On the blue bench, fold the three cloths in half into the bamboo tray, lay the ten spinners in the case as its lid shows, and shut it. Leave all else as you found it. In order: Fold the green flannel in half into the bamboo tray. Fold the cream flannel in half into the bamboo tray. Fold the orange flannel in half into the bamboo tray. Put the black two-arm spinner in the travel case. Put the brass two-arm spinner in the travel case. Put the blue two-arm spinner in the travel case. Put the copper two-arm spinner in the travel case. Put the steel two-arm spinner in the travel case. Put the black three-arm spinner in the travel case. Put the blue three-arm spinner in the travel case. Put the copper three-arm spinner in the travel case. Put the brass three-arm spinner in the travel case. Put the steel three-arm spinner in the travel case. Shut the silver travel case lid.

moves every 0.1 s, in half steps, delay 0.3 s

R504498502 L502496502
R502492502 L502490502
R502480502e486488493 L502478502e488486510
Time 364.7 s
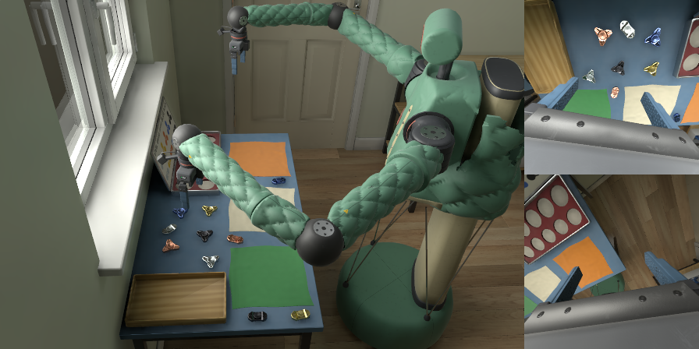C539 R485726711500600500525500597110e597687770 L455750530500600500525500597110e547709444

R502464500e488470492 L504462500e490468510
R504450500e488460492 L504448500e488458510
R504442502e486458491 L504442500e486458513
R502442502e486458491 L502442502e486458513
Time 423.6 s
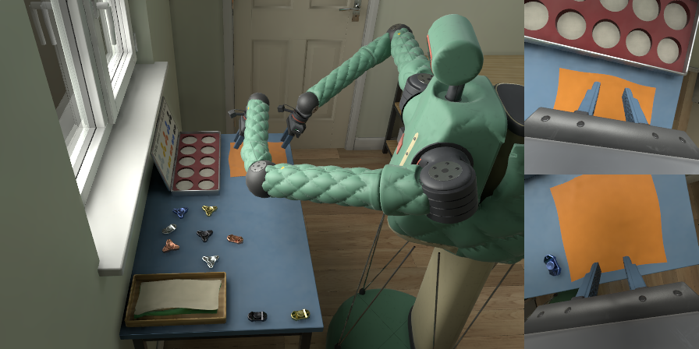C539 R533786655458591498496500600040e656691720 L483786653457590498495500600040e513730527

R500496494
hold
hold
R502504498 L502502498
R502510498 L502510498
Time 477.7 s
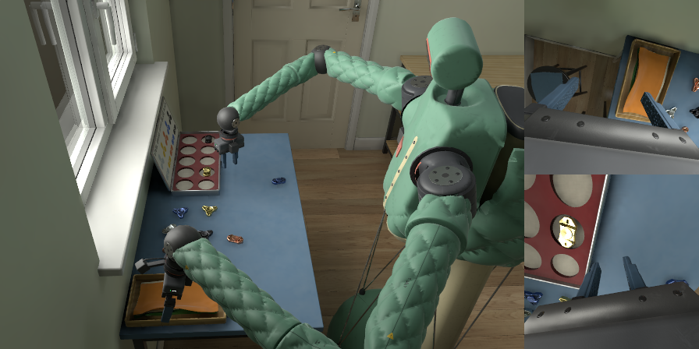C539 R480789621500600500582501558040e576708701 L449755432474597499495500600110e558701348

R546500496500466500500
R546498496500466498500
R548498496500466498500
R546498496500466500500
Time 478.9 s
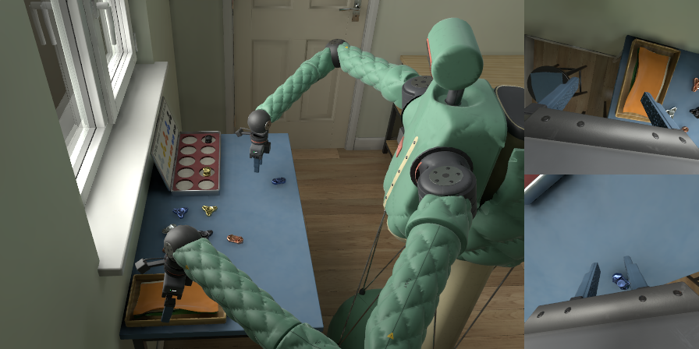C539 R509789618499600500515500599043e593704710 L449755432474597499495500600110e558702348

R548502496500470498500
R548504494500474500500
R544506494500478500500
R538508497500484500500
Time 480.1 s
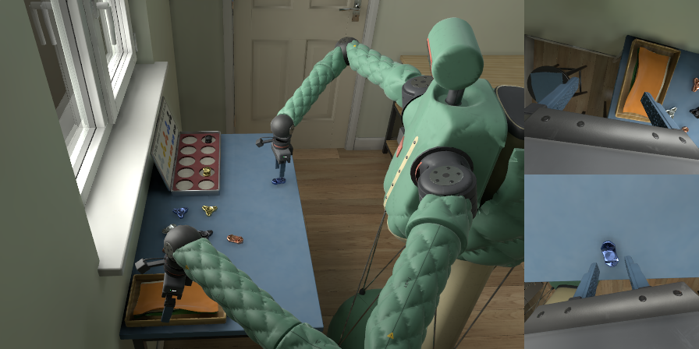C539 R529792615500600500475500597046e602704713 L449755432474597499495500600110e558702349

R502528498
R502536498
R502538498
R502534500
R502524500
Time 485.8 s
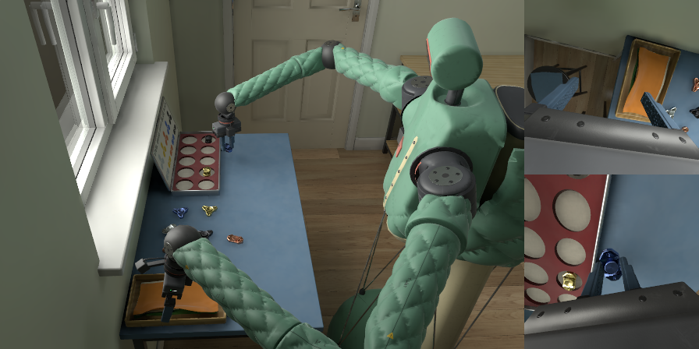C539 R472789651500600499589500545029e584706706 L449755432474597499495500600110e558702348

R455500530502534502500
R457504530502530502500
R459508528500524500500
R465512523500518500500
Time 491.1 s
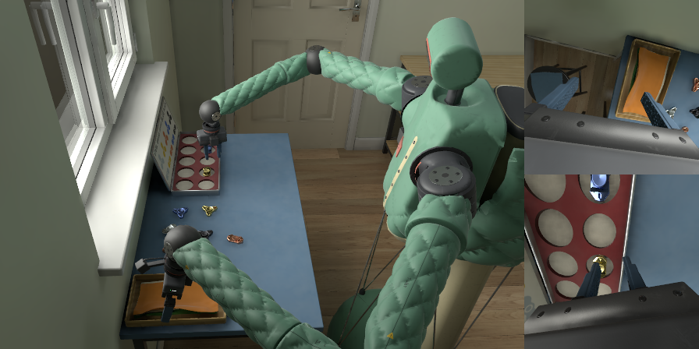C539 R462789629499600501592500538039e567707695 L449755432474597499495500600110e558702348

R527498413500474500500e461510467
R529500409500474500500e457508464
R527498409500474500503
R527498411498476500500
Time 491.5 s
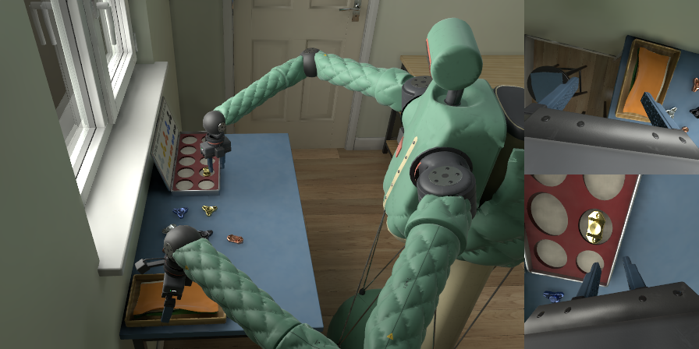C539 R467789609499600500584500555039e561708691 L449755432474597499495500600110e558702348

R527498409498476500500
R527498409500474500500e452508454
R527496409500474500500
R527496411500476500500
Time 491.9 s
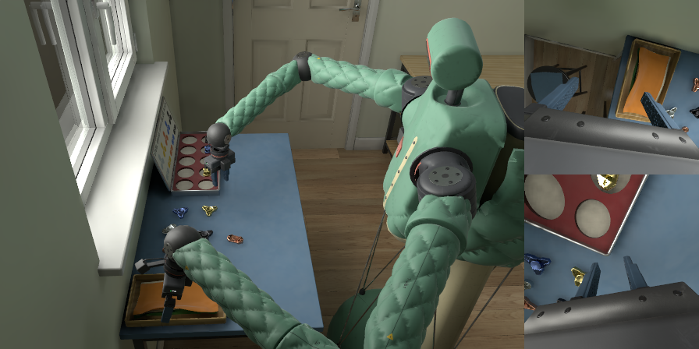C539 R472789591499600500574501568042e556709686 L449755432474597499495500600110e558702348

R529500411500474498500
R529498411500474498503e452512442
R527498409498474500500e454510442
R527498409498474500500e454506440
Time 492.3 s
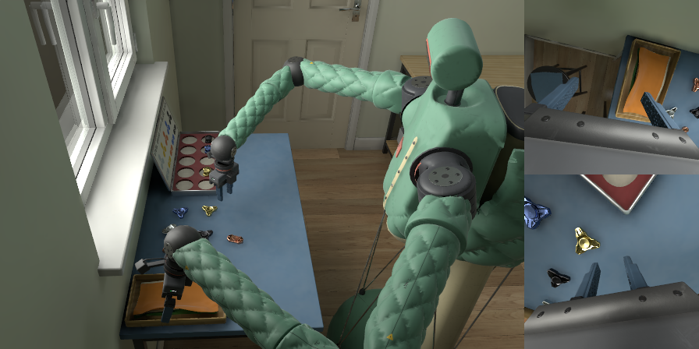C539 R478789569500600501557500582042e544711675 L449755432474597499495500600110e558702348

R527498411500476500500
R525498415500478500500
R523504423498480500500
R520508437498484500500
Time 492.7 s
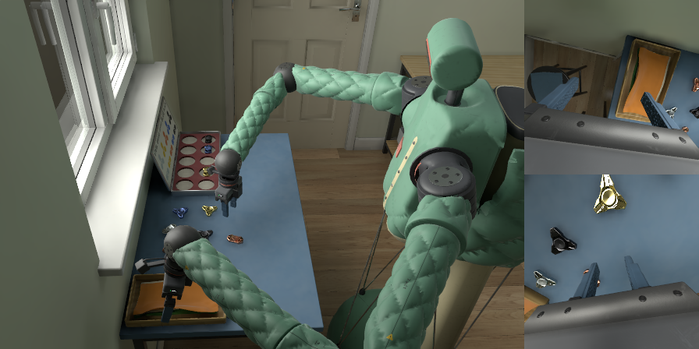C539 R483789552500600500543500590045e538712666 L449755432474597499495500600110e558702348

R516508453500488502500
R511504472
R507502484500496500500
R504500494
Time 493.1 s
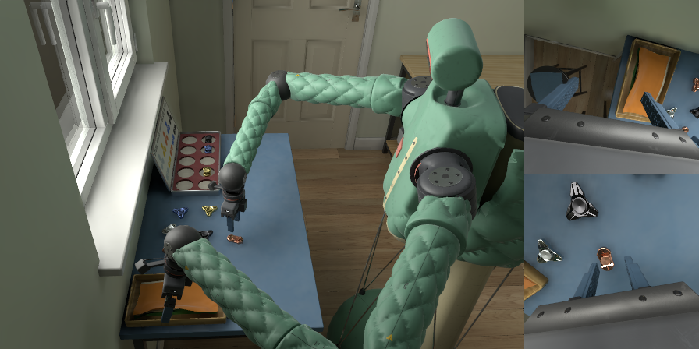C539 R487791535500600500529500596045e529715653 L449755432474597499495500600110e558702349

Re494500488
hold
hold
R502506502
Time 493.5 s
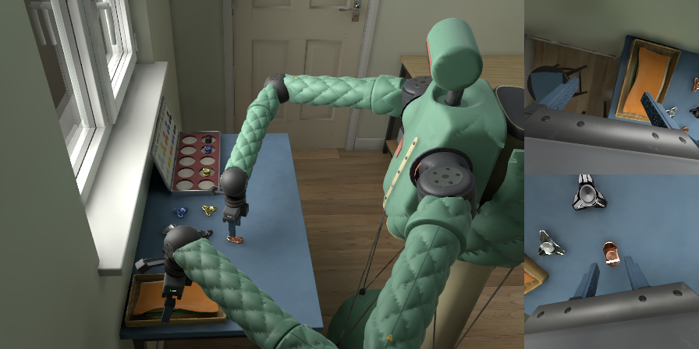C539 R488792533500600500527500596045e528715651 L449755432474597499495500600110e558702349

R502516502
R502528502
R502536500498502500500
R502538500
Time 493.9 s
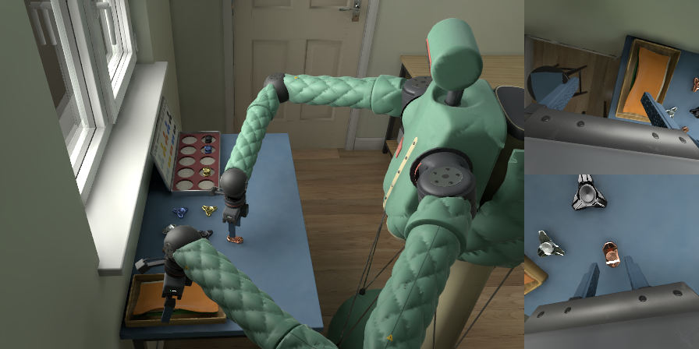C539 R488793533500600500527500596045e528715651 L449755432474597499495500600110e558702348

R504534502
R502524502
R502516502e496508488
hold
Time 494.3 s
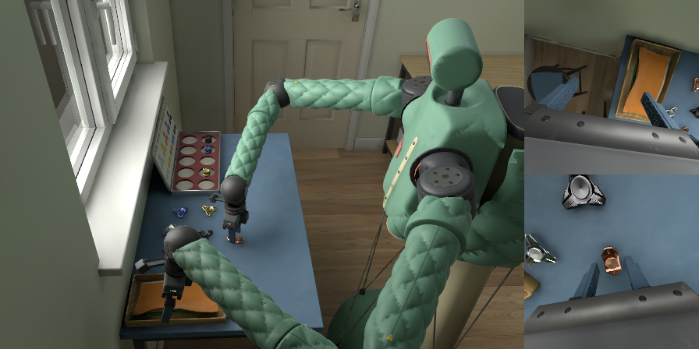C539 R488802533500600499528501596045e529721650 L449755432474597499495500600110e558702349

hold
hold
R502498502500500500492
hold
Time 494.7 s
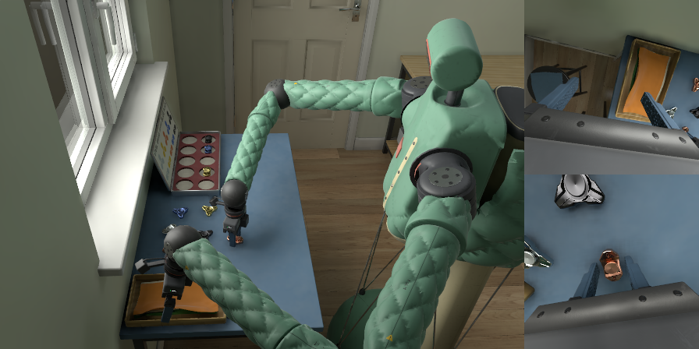C539 R488804533500600499528501596045e529721650 L449755432474597499495500600110e558702348

hold
hold
R502496500500500500492
hold
R502498502500500500497
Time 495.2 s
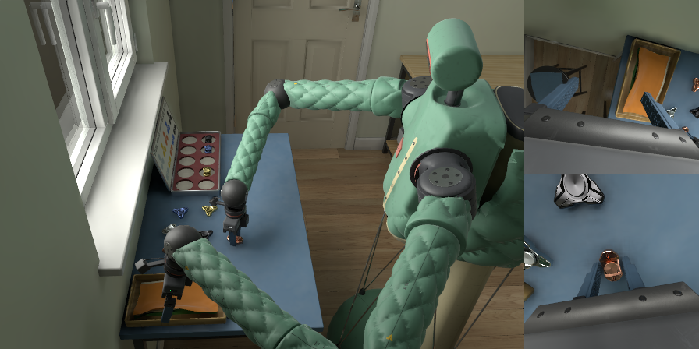C539 R488804533500600500528500596037e529721650 L449755432474597499495500600110e558702349

hold
R502496502500500500490
R502496502500500500490
R502496502500500500490
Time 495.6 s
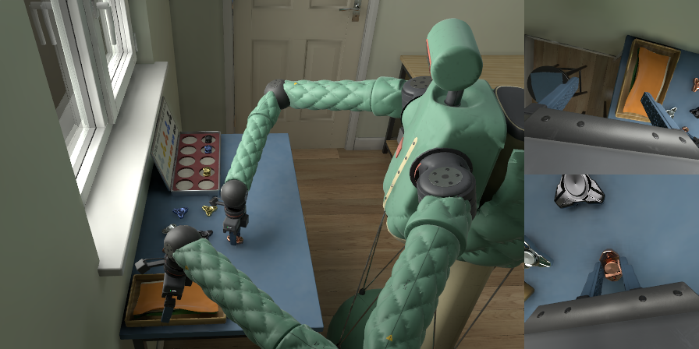C539 R488804533500600500528500596030e529721649 L449755432474597499495500600110e558702348

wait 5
R500492500
R500484500
R502472502
R502464504
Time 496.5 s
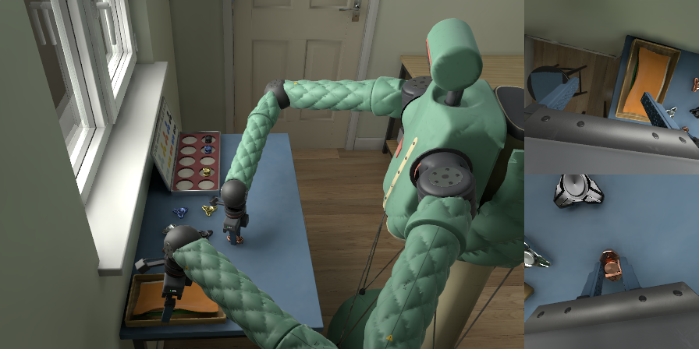C539 R488804533500600500528500596030e529721649 L449755432474597499495500600110e558702348

R500454510500502500500
R497450520500504500500
R491452536500510500500
R486462551500514500500e515480533
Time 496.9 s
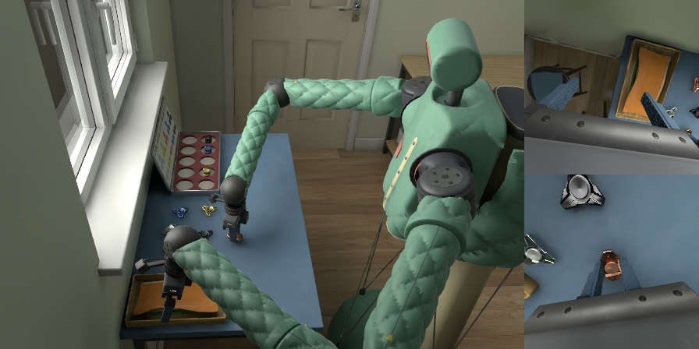C539 R488799533500600500528500596030e529719650 L449755432474597499495500600110e558702348

R480474567500520500500e522482541
R477482579500524500500e528490545
R475490589500528500500e534498549
R472494595500530500500e536498549
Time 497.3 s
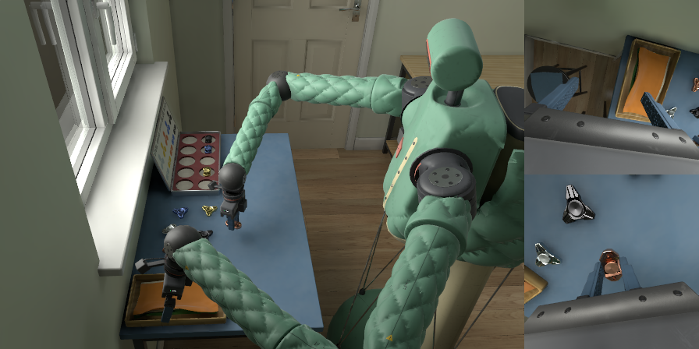C539 R486791540500600500535500594030e531714656 L449755432474597499495500600110e558702349

R472498595500532500500e536500545
R473498593500532502500e536500543
R474498595500530502500e536498541
R472498595500530500500e533498537
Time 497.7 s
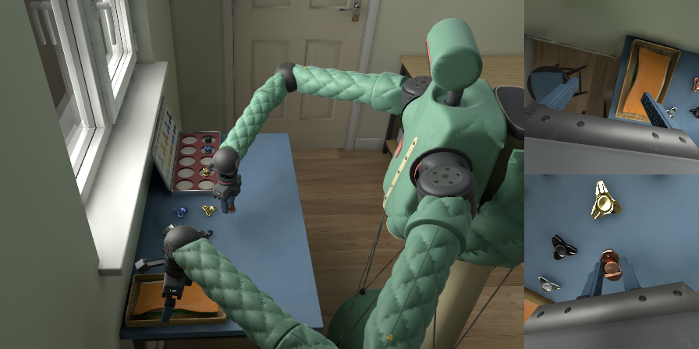C539 R479788561500600499555500583030e542711671 L449755432474597499495500600110e558702348

R472496595500532500500
R472498595502532500500
R472496595502530500500
R473496593500530500500e525498523
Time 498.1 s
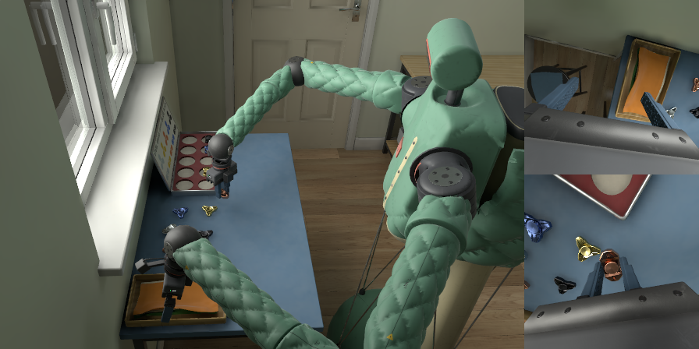C539 R474789579500600499571501570030e548710679 L449755432474597499495500600110e558702348

R472496597500532502500e525494523
R472496595500530502500e523498519
R472498595500530500500e519500515
R473498593500530500500
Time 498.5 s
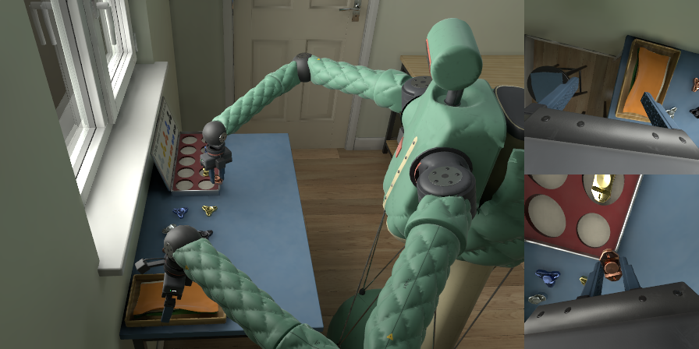C539 R466789602500600500587500549030e558709688 L449755432474597499495500600110e558702348

R472498595500532502500
R473498593500530502500
R477504583500526500500
R479508571502522500500e496502496
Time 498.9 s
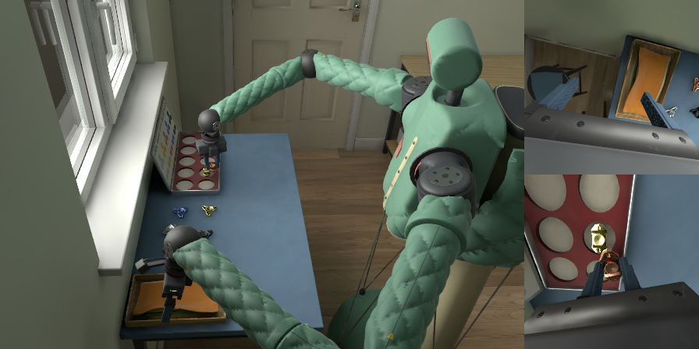C539 R460789622500600500596500528030e564709693 L449755432474597499495500600110e558702348

R484512559502516500500
R490512540500510502500
R495510526
R497504516500502500500
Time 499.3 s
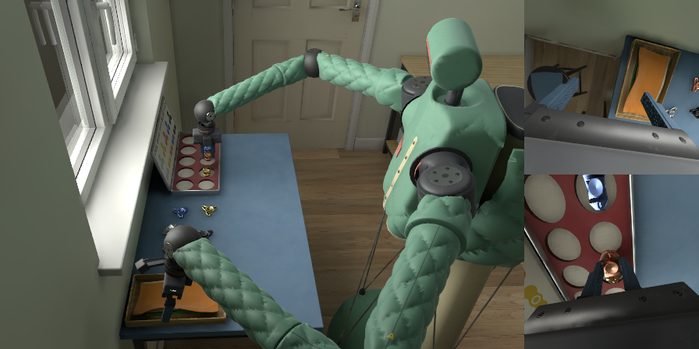C539 R455791637500600500599500511030e566709694 L449755432474597499495500600110e558702348

R500500506
hold
hold
hold
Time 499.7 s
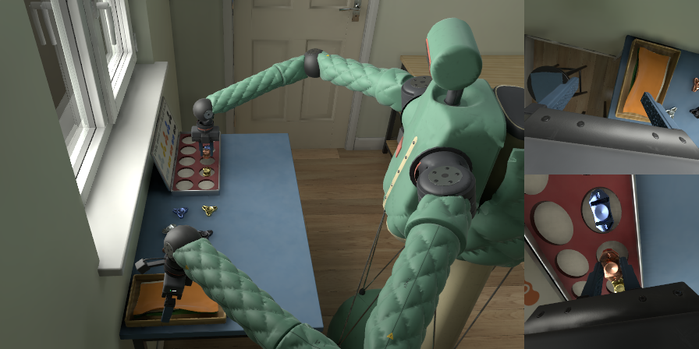C539 R453793644500600500600500506030e567710695 L449755432474597499495500600110e558702348

R502500500
R504504500
R504508502
R504508502
R504508500
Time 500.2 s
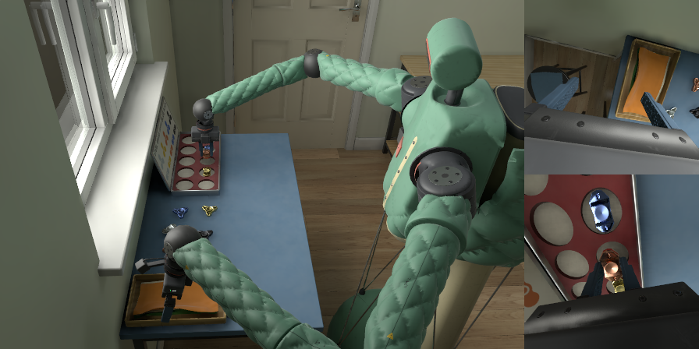C539 R453794644500600500600500506030e567710695 L449755432474597499495500600110e558702348

R504508500
R502508502
R502508502
R502508502
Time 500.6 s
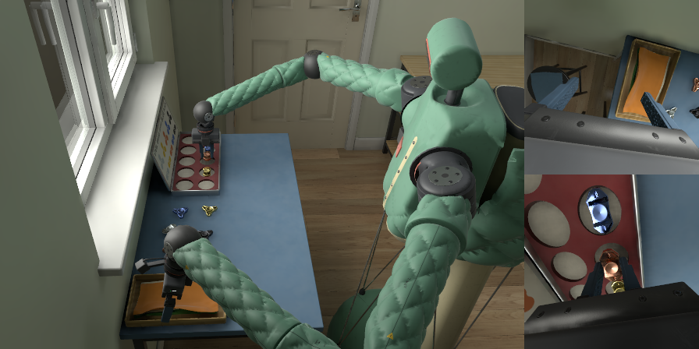C539 R454796644500600500600500506030e567711694 L449755432474597499495500600110e558702348

R502508502500502500500
R502508500
R504508500
R504508500
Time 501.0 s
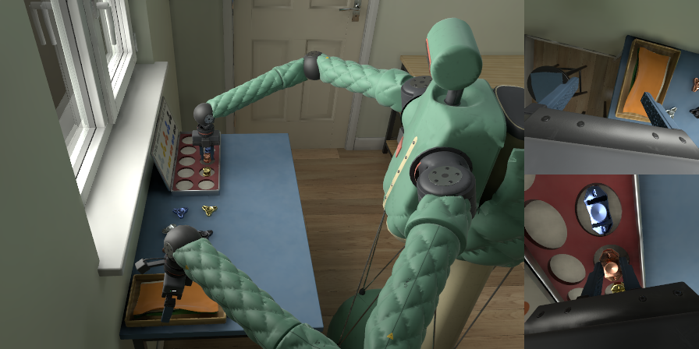C539 R454799644500600500600500506030e567712694 L449755432474597499495500600110e558702348

R502506502
R500504502
hold
R502498500
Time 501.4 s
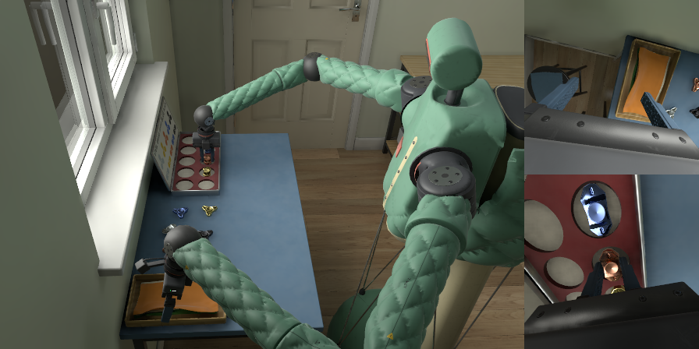C539 R454801644500600500600500505030e567714694 L449755432474597499495500600110e558702348

hold
hold
R502498500500500500510
R502498500500500500507
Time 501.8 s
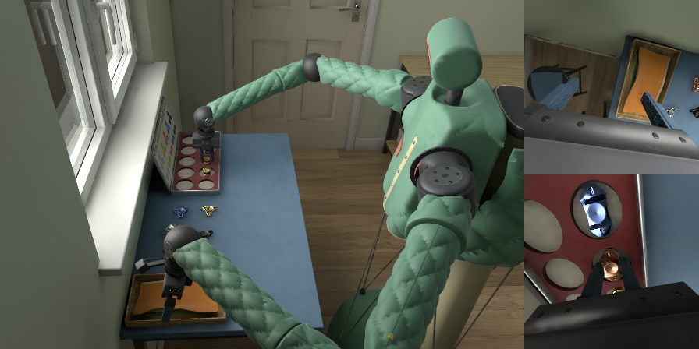C539 R454802644500600500600500505030e567714694 L449755432474597499495500600110e558702348

hold
hold
hold
hold
hold
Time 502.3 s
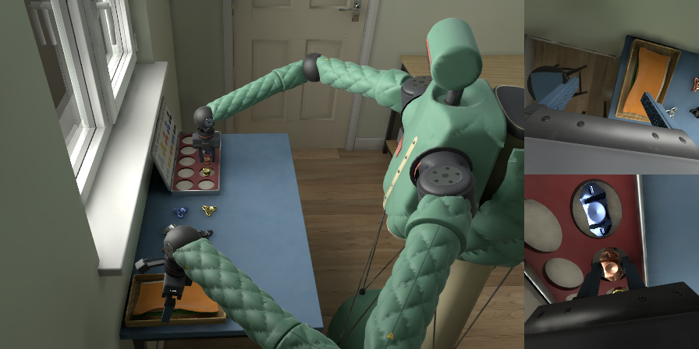C539 R454802644500600500600500505037e567714694 L449755432474597499495500600110e558702348

R502498502
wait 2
R502492500
R502486500
R502476502e490490494
R502468500
R500462494500496500500
R499460486500492500500
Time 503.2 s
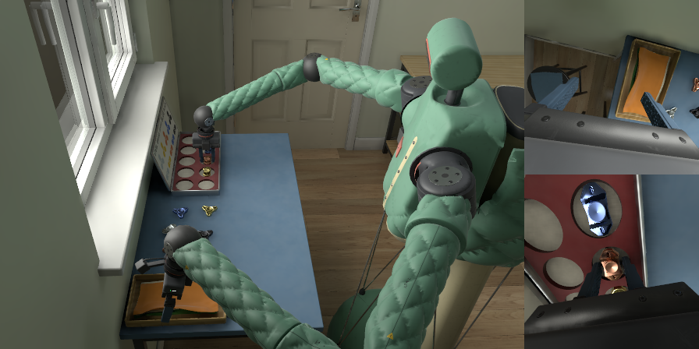C539 R454801644500600500600500505037e567713694 L449755432474597499495500600110e558702348

R497462474500488502500
R495468462500482502500
R496478452500474502500
R496484446502470502500e465500473
